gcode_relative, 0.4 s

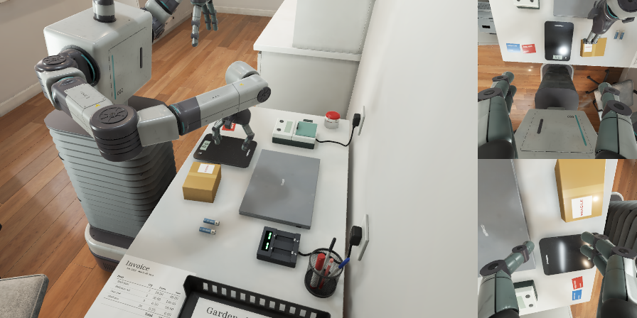R 539 -119 916, -14 0 -99, -99 0 14, 73, tips 0 -45 146, 12 44 146, -12 45 147. L 415 12 1216, 0 0 -100, 0 -100 0, 126, tips 0 75 145, 12 -74 147, -12 -74 147. Camera 796 -931 1545, -21 74 -64, 96 27 0

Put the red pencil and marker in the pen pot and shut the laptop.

M2
